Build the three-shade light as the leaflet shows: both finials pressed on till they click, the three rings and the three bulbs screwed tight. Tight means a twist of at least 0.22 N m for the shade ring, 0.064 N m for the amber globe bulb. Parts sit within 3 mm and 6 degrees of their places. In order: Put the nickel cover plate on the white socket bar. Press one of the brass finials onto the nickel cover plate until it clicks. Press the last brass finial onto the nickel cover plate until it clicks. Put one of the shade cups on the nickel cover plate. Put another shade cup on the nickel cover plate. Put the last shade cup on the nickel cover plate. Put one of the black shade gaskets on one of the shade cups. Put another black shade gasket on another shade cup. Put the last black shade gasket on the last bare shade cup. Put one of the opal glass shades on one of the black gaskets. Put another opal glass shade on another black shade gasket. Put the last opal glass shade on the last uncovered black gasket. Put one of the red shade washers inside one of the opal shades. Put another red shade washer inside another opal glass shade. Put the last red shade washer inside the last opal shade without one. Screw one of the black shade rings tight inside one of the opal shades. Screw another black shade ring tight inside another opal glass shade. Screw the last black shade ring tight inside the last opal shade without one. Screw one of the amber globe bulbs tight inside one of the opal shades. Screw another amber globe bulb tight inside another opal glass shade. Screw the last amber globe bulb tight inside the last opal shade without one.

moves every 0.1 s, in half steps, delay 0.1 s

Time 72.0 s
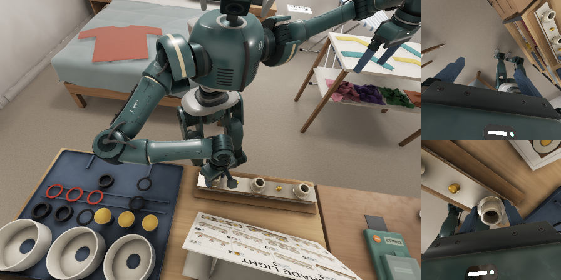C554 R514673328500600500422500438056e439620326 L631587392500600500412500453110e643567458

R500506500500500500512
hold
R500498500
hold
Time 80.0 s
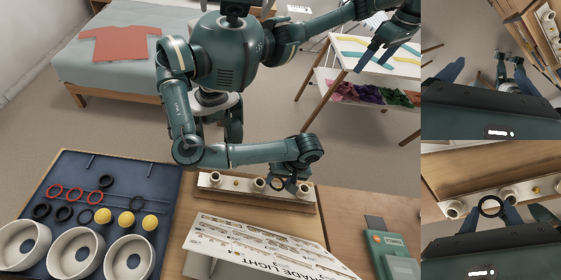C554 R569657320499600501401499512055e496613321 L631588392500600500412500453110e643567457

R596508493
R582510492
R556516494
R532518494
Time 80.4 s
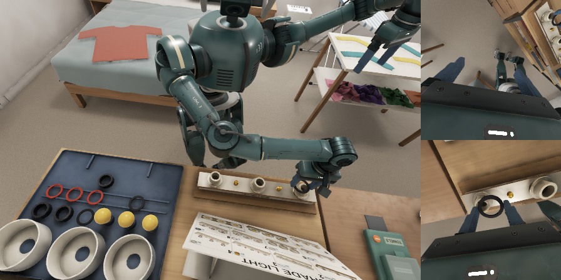C554 R590659319499600501401499512055e516610331 L631588392500600500412500453110e643567457

R512512495498500498500
hold
hold
hold
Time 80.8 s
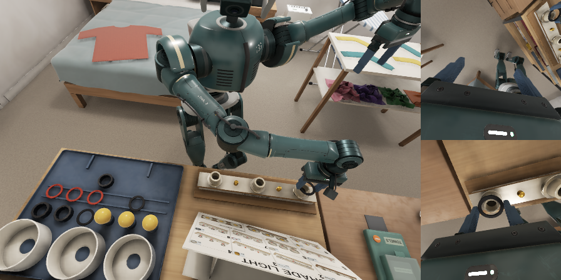C554 R594661319500600500401500512055e521610334 L631588392500600500412500453110e643567457

hold
R500514502
R500526504
R500534504
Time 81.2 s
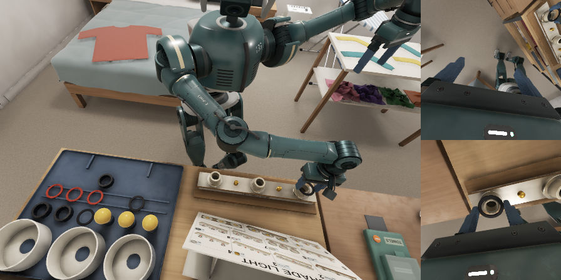C554 R594663319500600500401500512055e521610334 L631588392500600500412500453110e643567457

R500534502
R500532500
R500534500
R500534500
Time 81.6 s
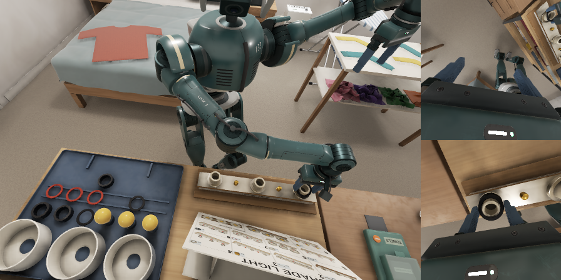C554 R594667320500600499401500512055e521612335 L631587393500600500412500453110e643567458

R500532498
R500526498
hold
R500520498
R500512498
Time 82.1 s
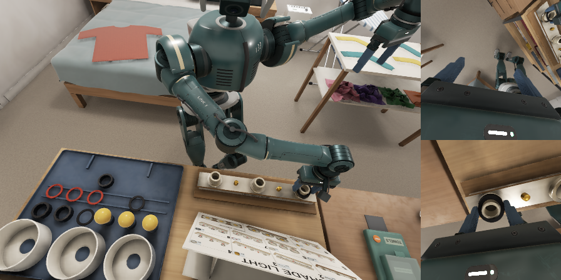C554 R594668320500600499401500512055e521613335 L631587392500600500412500453110e643567458

R500500498
R500488498
R500476500
R500466500
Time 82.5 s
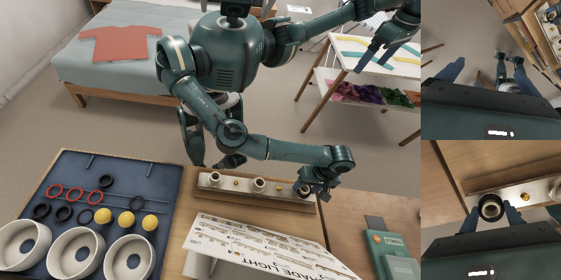C554 R594667320500600500401500512055e520613335 L631588392500600500412500453110e643567457

R500472500
R500476500
R500480500
R500488500
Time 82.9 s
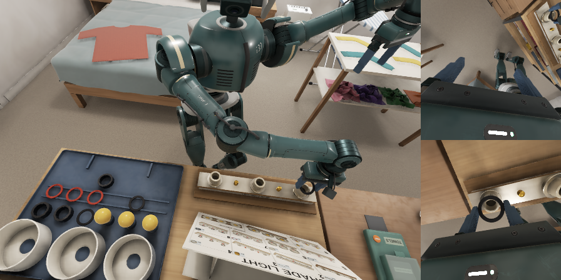C554 R594661320500600500401500512055e520610334 L631587392500600500412500453110e643567457

hold
hold
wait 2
R500500500486500501500
R500500500474500502500
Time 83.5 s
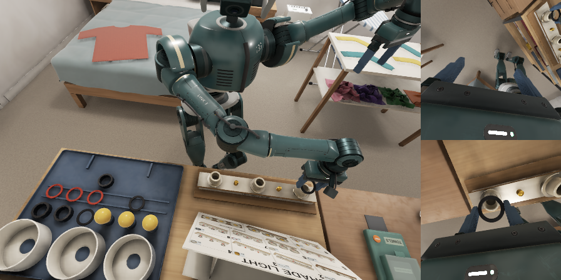C554 R594660320500600500401500512055e520609334 L631587392500600500412500453110e643567457

R500498498468498502500
R500498498468500504500
R500498498468500504500
R500498498468500504500
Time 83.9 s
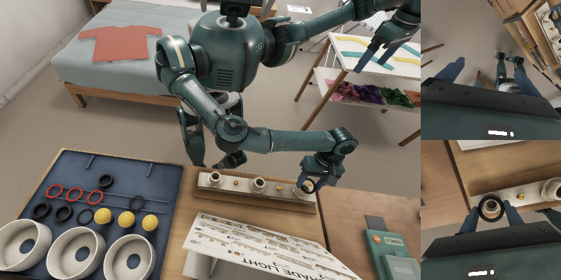C554 R594660319498598479401500512055e520608334 L631587392500600500412500453110e643567457

R500498498470500504500
R500498500474500504500
R500498502484500501500
hold
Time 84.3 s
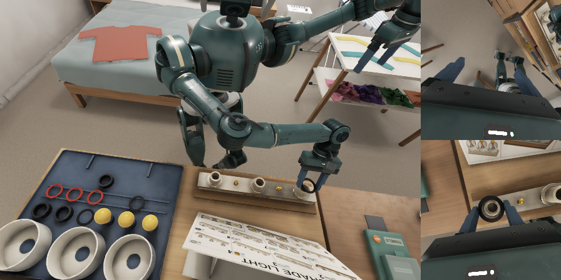C554 R594660319495591458401500512055e522607335 L631588392500600500412500453110e643567457

hold
hold
hold
R500502500516500499500
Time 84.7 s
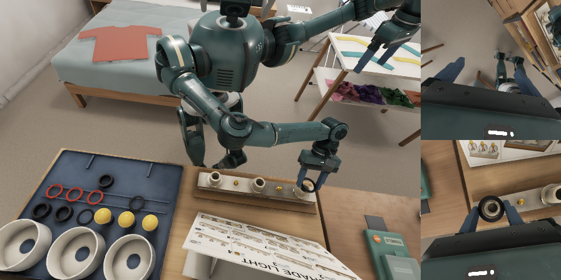C554 R594659319495590456401500512055e522607335 L631588392500600500412500453110e643567457

R500502500532500498500
R500502500538500495500
R500502504538500495500
R500500502538500495500
